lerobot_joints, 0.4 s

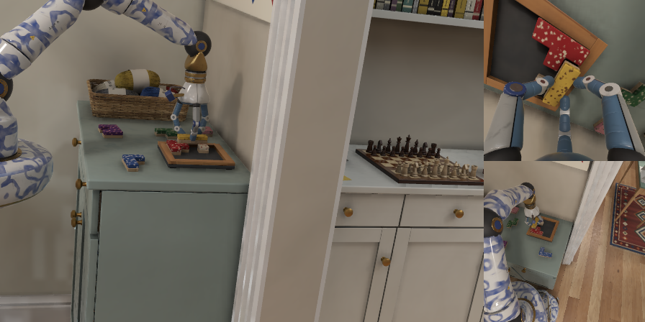R joints -10 41 -25 79 17 62 -87, 604 -61 56, 1 -2 -100, 35 94 -2, 34, tips 0 -27 147, 21 13 146, -20 13 146. Torso joints 581. Base. Camera -399 -1575 541, 59 75 -29, 80 -59 12
{"j1.pos": -9.7, "j2.pos": 41.5, "j3.pos": -24.6, "j4.pos": 79.0, "j5.pos": 16.7, "j6.pos": 62.3, "j7.pos": -86.7, "grip.pos": 24, "thumb_x.pos": 0.0, "thumb_y.pos": -26.6, "thumb_z.pos": 146.5, "index_x.pos": 20.5, "index_y.pos": 12.8, "index_z.pos": 146.1, "middle_x.pos": -20.0, "middle_y.pos": 12.6, "middle_z.pos": 146.3, "t1.pos": 580.9, "forward.pos": 0.0, "left.pos": 0.0, "turn_left.pos": 0.0}

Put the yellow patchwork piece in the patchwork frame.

{"j1.pos": -9.5, "j2.pos": 42.0, "j3.pos": -24.2, "j4.pos": 80.0, "j5.pos": 16.9, "j6.pos": 60.7, "j7.pos": -87.0, "grip.pos": 13, "thumb_x.pos": 0.0, "thumb_y.pos": -21.1, "thumb_z.pos": 144.6, "index_x.pos": 19.4, "index_y.pos": 9.2, "index_z.pos": 145.2, "middle_x.pos": -20.1, "middle_y.pos": 8.6, "middle_z.pos": 145.2, "t1.pos": 580.9, "forward.pos": 0.1, "left.pos": 0.2, "turn_left.pos": 0.0}
